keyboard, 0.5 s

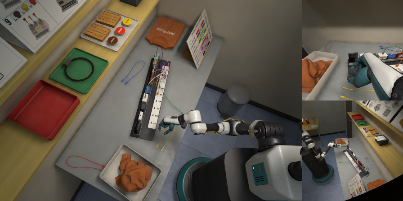R 95 1150 370, -39 79 -47, -80 -5 59, 9, tips 15 30 124, 15 65 125, 6 44 75, -10 40 67, -21 39 60. Base. Camera 1352, 2 89 45, 100 -2 0

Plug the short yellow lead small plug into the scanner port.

> f52
